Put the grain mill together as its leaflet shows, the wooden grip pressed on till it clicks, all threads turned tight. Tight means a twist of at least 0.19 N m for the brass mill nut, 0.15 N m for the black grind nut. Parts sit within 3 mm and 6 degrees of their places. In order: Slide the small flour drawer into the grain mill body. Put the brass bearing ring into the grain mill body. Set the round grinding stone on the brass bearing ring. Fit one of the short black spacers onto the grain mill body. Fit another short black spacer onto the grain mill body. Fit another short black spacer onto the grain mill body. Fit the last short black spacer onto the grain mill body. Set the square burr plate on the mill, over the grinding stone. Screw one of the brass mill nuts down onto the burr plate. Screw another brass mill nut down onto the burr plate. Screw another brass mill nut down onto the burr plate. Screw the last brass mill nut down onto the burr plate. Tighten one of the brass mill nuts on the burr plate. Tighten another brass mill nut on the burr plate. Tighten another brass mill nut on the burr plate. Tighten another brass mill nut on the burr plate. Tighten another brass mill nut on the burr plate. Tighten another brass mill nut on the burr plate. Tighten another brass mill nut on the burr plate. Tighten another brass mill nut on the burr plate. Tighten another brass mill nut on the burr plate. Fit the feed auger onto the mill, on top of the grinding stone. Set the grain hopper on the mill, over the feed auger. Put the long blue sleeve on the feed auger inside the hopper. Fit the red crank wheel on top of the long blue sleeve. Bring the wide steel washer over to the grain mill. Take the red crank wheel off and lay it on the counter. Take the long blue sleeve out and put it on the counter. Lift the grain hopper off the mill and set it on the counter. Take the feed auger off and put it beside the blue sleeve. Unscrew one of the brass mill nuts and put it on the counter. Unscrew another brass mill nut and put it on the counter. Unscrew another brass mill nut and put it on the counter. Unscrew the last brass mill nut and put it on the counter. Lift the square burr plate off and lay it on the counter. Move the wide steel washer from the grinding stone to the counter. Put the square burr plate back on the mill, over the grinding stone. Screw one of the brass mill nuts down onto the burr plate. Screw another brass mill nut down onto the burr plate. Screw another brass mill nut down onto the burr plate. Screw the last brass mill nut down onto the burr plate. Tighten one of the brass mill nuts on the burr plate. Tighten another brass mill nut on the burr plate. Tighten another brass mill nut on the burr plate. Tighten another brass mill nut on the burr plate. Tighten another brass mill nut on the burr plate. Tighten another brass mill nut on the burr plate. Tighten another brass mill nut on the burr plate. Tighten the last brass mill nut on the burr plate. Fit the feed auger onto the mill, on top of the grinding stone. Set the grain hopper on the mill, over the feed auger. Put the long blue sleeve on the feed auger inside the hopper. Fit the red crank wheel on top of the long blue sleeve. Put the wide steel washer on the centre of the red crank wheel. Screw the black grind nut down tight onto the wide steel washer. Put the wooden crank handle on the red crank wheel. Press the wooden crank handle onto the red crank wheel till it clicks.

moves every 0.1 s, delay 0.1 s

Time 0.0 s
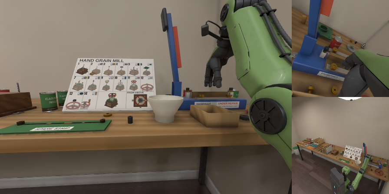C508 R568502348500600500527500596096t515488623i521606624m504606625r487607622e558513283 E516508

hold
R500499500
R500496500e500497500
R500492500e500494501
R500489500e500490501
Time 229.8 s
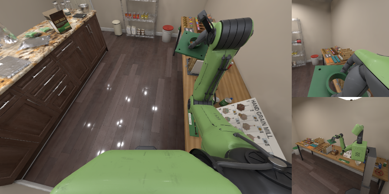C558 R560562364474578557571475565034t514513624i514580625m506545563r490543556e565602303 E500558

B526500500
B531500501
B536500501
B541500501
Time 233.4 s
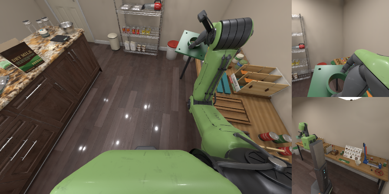C558 R560563364474578557572476566034t514513624i514580625m506545563r490543556e566602301 E500558

B511500500
hold
B501500497
B499500490
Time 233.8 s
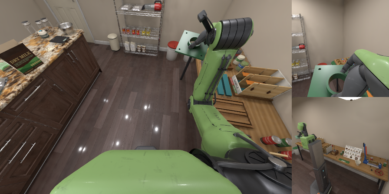C558 R560563364474578557572476566034t514513624i514580625m506545563r490543556e566602301 E500558

B500500481
B500500473
R501499499 B500500465
B500500458
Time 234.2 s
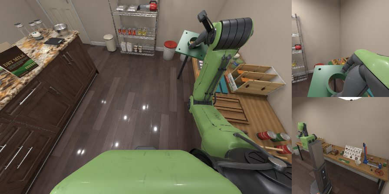C558 R560562364474578557572475565034t514513624i514580625m506545563r490543556e566602302 E500558

B500500450
B500500444
R501498498 B500500438
B500500433
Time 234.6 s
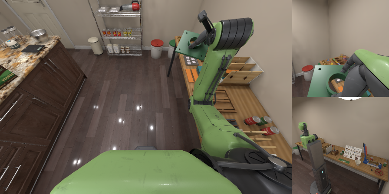C558 R560562364474578557572475565034t514513624i514580625m506545563r490543556e566602302 E500558

R501499499500500500500 B500500428
B500500423
B500500420
B500500417
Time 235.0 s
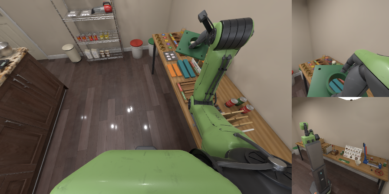C558 R561562364475578557572475565034t514513624i514580625m506545563r490543556e566602302 E500558

B500500415
B500500414
B500500414
B500500414
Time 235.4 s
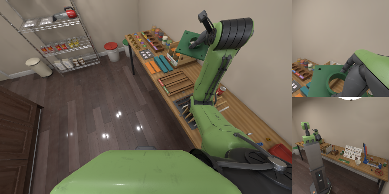C558 R561562364475578557572476565034t514513624i514580625m506545563r490543556e568602300 E500558

B500500415
B500500418
B500500421
B500500425
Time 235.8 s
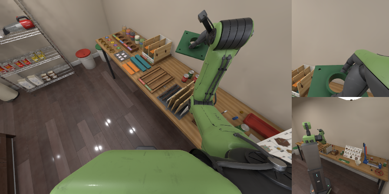C558 R561562364474578557572476565034t514513624i514580625m506545563r490543556e566602302 E500558

B500500429
B500500434
B500500440
R499498499 B500500446
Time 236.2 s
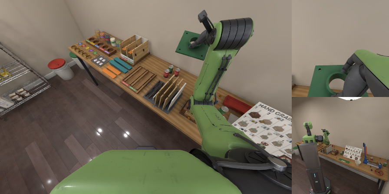C558 R560562364474578557572476565034t514513624i514580625m506545563r490543556e566602302 E500558

B500500453
B500500461
R499499500 B500500469
R498499500 B500500477
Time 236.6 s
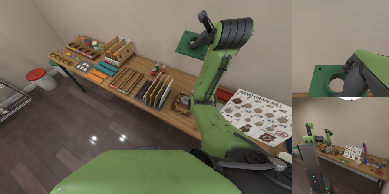C558 R560562364474578557572476565034t514513624i514580625m506545563r490543556e566602302 E500558

B500500485
B500500493
hold
hold
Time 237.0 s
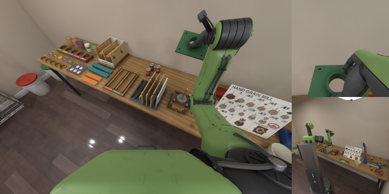C558 R560562364474578557572476565034t514513624i514580625m506545563r490543556e565602302 E500558

R495511505498498500500
R490525510496496500500
R486536514494494500500
R483540515494494500500
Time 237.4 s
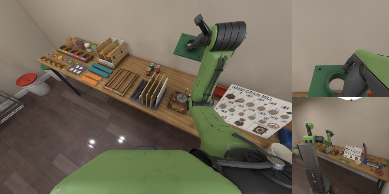C558 R558568366473580554570478568034t514513624i514580625m506545563r490543556e564605301 E500558

R482543513493494500500
R482544510494494501500
R482545508494494501500
R483545506494495501500
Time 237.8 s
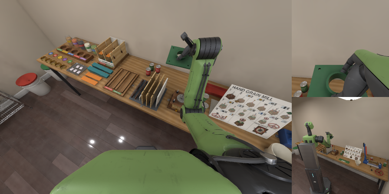C558 R551586371468584543563485576034t514513624i514580625m506545563r490543556e557613294 E500558

R482544504495495501500
R481545502495495501500
R480545499495495501500
R481543497495495502500
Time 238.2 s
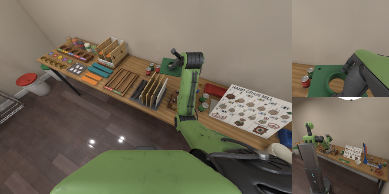C558 R543606373464587534557492582034t514513624i514580625m506545563r490543556e551620286 E500558

R482539496495496502500
R485533496496497501500
R491519497498498501500
hold
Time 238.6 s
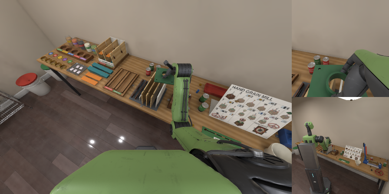C558 R536623372460588525552500585034t514513624i514580625m506545563r490543556e545625279 E500558

R499498499500500500500
R500498499
B500500498
R499498500 B500500489
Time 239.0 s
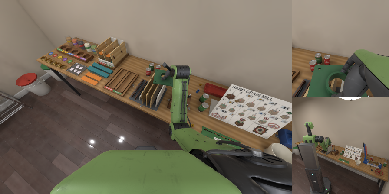C558 R535625371459588524551500586034t514513624i514580625m506545563r490543556e545625278 E500558

B500500473
R501498499 B500500455
B500500441
R502498498 B500500435
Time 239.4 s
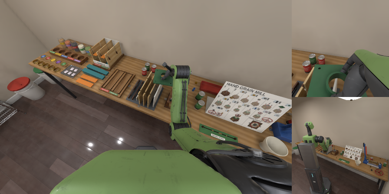C558 R536625371460588524551500586034t514513624i514580625m506545563r490543556e547625277 E500558

B500500436
B500500444
B500500458
B500500477
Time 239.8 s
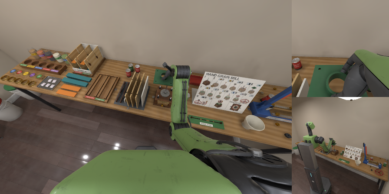C558 R535625371459588524551500586034t514513624i514580625m506545563r490543556e545625278 E500558

R499499500
R498499500
hold
hold
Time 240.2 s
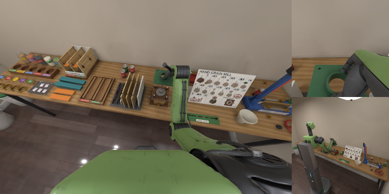C558 R535625371459588524551500586034t514513624i514580625m506545563r490543556e545625278 E500558

hold
hold
R502508499500500499500
R503517499
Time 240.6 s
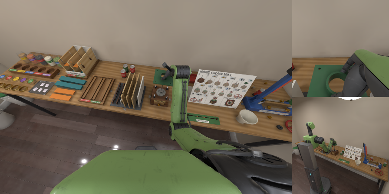C558 R535625371459588524551500586034t514513624i514580625m506545563r490543556e545625278 E500558

R502514499499500499500
hold
hold
hold
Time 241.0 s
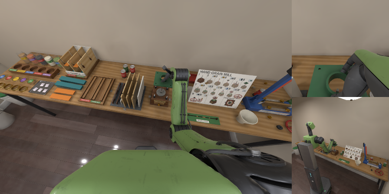C558 R536630371460589523551500586034t514513624i514580625m506545563r490543556e545627276 E500558

R500509500
R500521500
R500530500
R500532500
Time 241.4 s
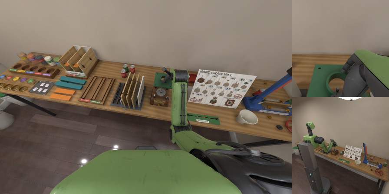C558 R536634371460589523551501586034t514513624i514580625m506545563r490543556e546627274 E500558

R500534499
R500534499
R500533499
R500531500
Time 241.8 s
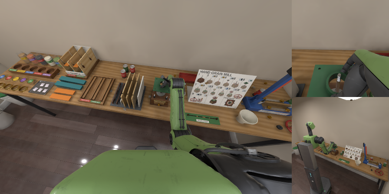C558 R536649372460589523551501586034t514513624i514580625m506545563r490543556e546630269 E500558

R500526500
R500519499
R500510499
hold
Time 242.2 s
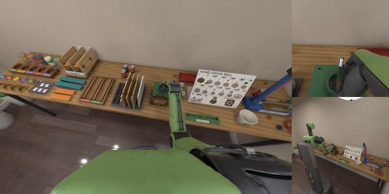C558 R536661372460589523551500586034t514513624i514580625m506545563r490543556e545631265 E500558

hold
hold
hold
hold
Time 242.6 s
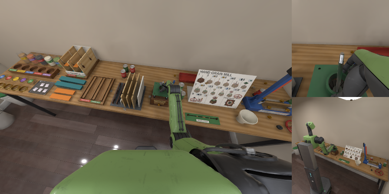C558 R536662372460589523551500586034t514513624i514580625m506545563r490543556e546631266 E500558

hold
R500498500
hold
hold
hold
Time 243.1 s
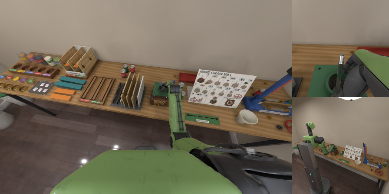C558 R536661372460589523551500586034t514513624i514580625m506545563r490543556e546631266 E500558

R500501499
R500503499
R500504499
R500504500
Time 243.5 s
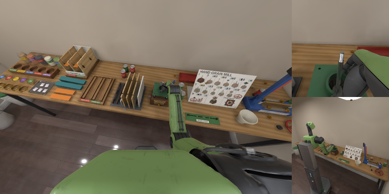C558 R536663372461589523551500586034t514513624i514580625m506545563r490543556e546631266 E500558

R500505500
R500504499
R500503500
hold
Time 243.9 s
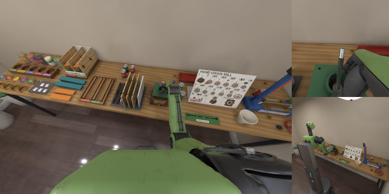C558 R536665372461589523551500586034t514513624i514580625m506545563r490543556e546631265 E500558

hold
hold
R500503500
R500507500
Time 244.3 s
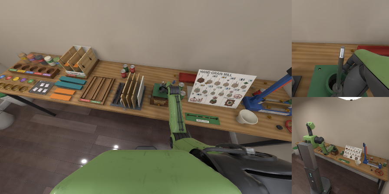C558 R536665372461589523551500586034t514513624i514580625m506545563r490543556e546631265 E500558

R500510500
R500508500501500500500
R500505500
hold
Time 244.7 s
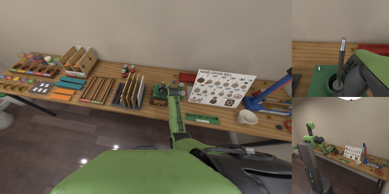C558 R536669372461589524551500586034t514513624i514580625m506545563r490543556e546631265 E500558

Rt501523496
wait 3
R500499500t501512499i502489499
R499498500t501500500i500499500
R499497500t500498500i500501500
R500494500t500498500i500502500
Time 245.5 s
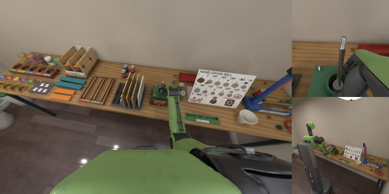C558 R536669372460589524551500586036t514511624i514581625m506545563r490543556e546631265 E500558

R500483499t500497500i500504500
R501469499t501494500i500507500m500499503r500499502
R501456500m500499506r500499505
R500448500t501497500i501503500r500499505
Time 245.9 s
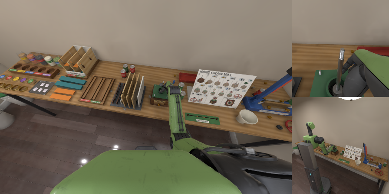C558 R537659372461589524551499586044t514507624i514586625m506544564r490542557e546631267 E500558

R499444500m500500506r500499506
R499444500m500500506r500499505
R499448500r500499504
R499455500
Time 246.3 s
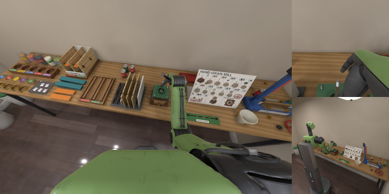C558 R537639372461589524551499586046t515505624i515588625m506543571r490541564e546628272 E500558

R500473500m500500501
R500490500
hold
R499500500
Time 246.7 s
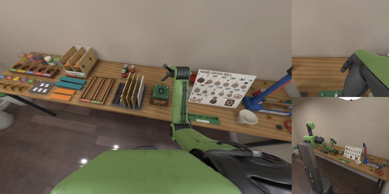C558 R537627372461589524551500586046t515505624i515588625m506543574r490540566e546626277 E500558

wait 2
R500501500
R500501500
R500501500
hold
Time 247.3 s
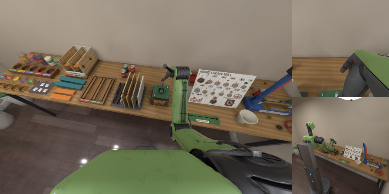C558 R537627372461589524551500586046t515505624i515588625m506543574r490540566e546626277 E500558

hold
hold
R506514495499499498500t500508500i500492500
R513528489498499495500t500512500i500488500
R518539484497498493500t500511500i500489500
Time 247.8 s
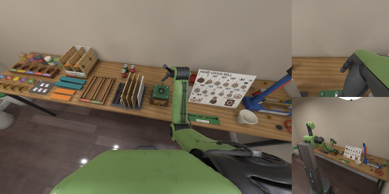C558 R538631370463590523551499586040t515509624i515584626m506543574r490540566e548628274 E500558

R520541482497497492500t500509500i500495500
R520543479496497492500t500502500i500496500
R520542477496497492500t500502500
R520541475496496491500i500496500
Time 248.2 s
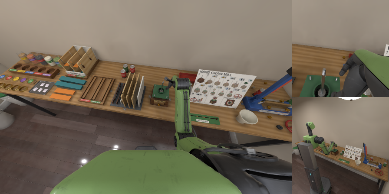C558 R545646364471594518548498588026t515518624i515576626m506543574r490540566e552631265 E500558

R521539474496496491500t501512498i501487498m500500498r500500499
R521538472496496492500t500503499i500496499m500501500r500500501
R521537471496495492500t500499500i500503500m500500501
R520536469496495492500i499507501r500500501
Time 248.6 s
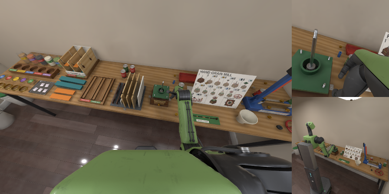C558 R555663353482598511542498591015t516525623i516566624m506543573r490540565e558633253 E500558

R520535468496494492500
R519532467496494492500
R518529469496495493500
R515523473496495494500
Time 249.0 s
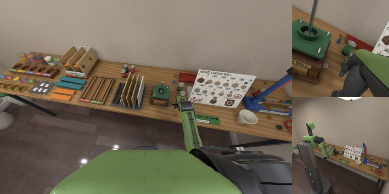C558 R563678339493600504535498594023t515520624i515573625m506543574r490540566e564634240 E500558

R512517479497496495500
R507509489
R502503496
hold
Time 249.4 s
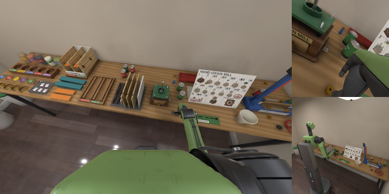C558 R569685330500600500529500596023t515520624i515573625m506543574r490540566e567633233 E500558

hold
R500515500500499500500
R500529500500498500500
R500531500500498500500
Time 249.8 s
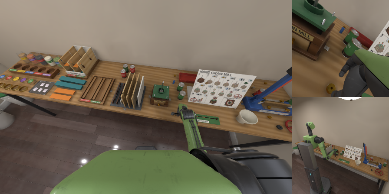C558 R569690330500600500529500596023t515520624i515573625m506543574r490540566e567633233 E500558

R500524500500498500500
R500513500
R500504500
hold
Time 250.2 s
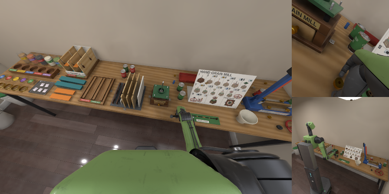C558 R569698330500600500526500596023t515520624i515573625m506543574r490540566e565633234 E500558

hold
R500500500
Rt500505500i500496500
Rt500506500i500495500
Ri500495500
Rt500504500i500495500
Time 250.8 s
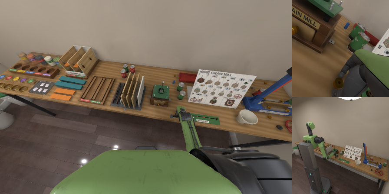C558 R569698330500600500526500596017t515525624i515569626m506543574r490540566e565633234 E500558

Rt500504500i500495500
Ri500494500
Rt499504500i500494500
Rt499500500i500498499
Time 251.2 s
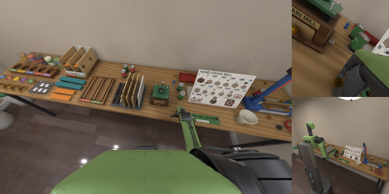C558 R569698330500600500526500596011t515528624i515565626m506543574r490540566e565633234 E500558

Rt501505499i501494498m500500499r500500499
Rt502509497i502491497m500500497r500500497
Rt502512497i502489497
Rm500500497r500500497
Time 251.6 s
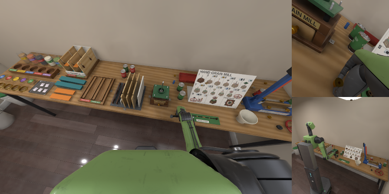C558 R569698330500600500527500596009t515529624i516563625m506543573r490541564e565633234 E500558

Rm500500497r500500497
Rm500500497r500500497
Rm500500497r500500497
R500498500
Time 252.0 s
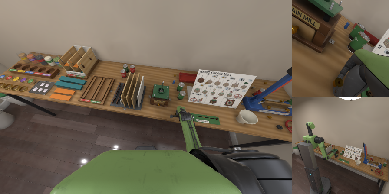C558 R569698330500600500527500596009t515529624i516563625m506544569r490541560e565633234 E500558

R498486502500501500500t501511497m500500497r500501497
R496473506
R489465518500499500500m500500497r500501498
R481464529500496500500
